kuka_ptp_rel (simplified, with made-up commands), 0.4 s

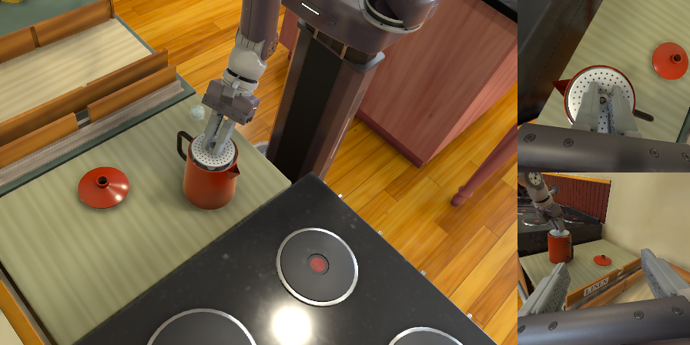R joints 88 71 4 111 -131 -82 156, 233 -351 283, 71 70 -7, 68 -66 33, 94. L joints -27 30 53 99 -140 34 5, 410 99 171, 51 14 -85, 28 -96 1, 17. Torso joints 890. Base. Camera 835 505 930, -48 -32 -81, -71 69 15

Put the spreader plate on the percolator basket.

L: PTP_REL {A1 -0.04, A2 1.60, A3 0.62, A4 -1.58, A5 -0.55, A6 0.49, A7 0.71}
L: GRIP(0.0)
